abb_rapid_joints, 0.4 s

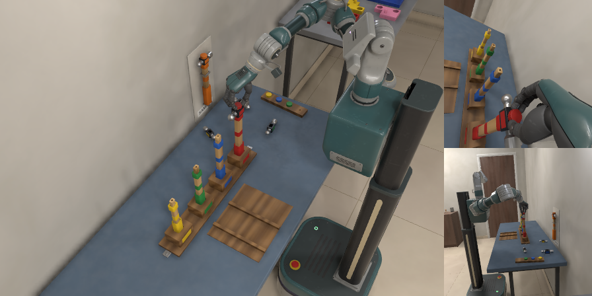R joints 115 38 -103 120 -89 47 -151, 451 48 313, 3 4 -100, 54 84 5, 18, tips 15 31 124, 24 63 125, 6 66 125, -10 40 64, -21 39 57. Torso joints 616. Base. Camera -137 971 1304, 39 -54 -74, -83 -55 -4
MoveAbsJ [115.5,38.2,-102.5,119.5,-89.3,47.4,-151.5], vmax, fine, tool0;
g_MoveTo 18.4;
Set_thumb [15.5,30.9,123.5];
Set_index [23.7,63.0,124.7];
Set_middle [6.2,65.6,124.6];
Set_ring [-9.8,40.1,63.5];
Set_little [-21.1,39.0,57.3];
Set_torso [616.0];
Set_base [0.0,0.0,0.0];

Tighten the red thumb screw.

MoveAbsJ [121.0,31.7,-105.1,124.6,-105.7,60.8,-107.1], vmax, fine, tool0;
g_MoveTo 3.4;
Set_thumb [17.8,52.0,116.5];
Set_index [22.3,52.5,121.6];
Set_middle [5.2,54.5,120.5];
Set_ring [-9.8,40.2,58.6];
Set_little [-21.0,39.8,53.5];
Set_base [-0.1,0.1,0.0];
